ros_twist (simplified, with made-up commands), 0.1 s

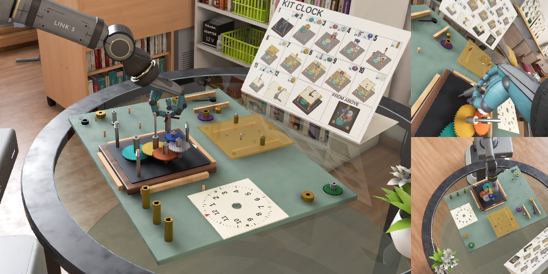R 567 -3 102, 0 0 -100, 100 7 0, 4, tips 15 26 90, 16 48 92, 6 37 54. Base. Camera 497 -1064 649, 13 86 -49, 99 -13 3

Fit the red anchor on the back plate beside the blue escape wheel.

twist: {linear: {x: 0.001, y: -0.003, z: -0.095}, angular: {x: 0.00, y: 0.00, z: 0.00}}
gripper: {position: 0.000}
thumb: {thumb_x: 0.000, thumb_y: 0.000, thumb_z: 0.000}
index: {index_x: 0.000, index_y: 0.000, index_z: 0.000}
middle: {middle_x: 0.000, middle_y: 0.000, middle_z: 0.000}
cmd_vel: {linear: {x: 0.000, y: 0.000}, angular: {z: 0.00}}
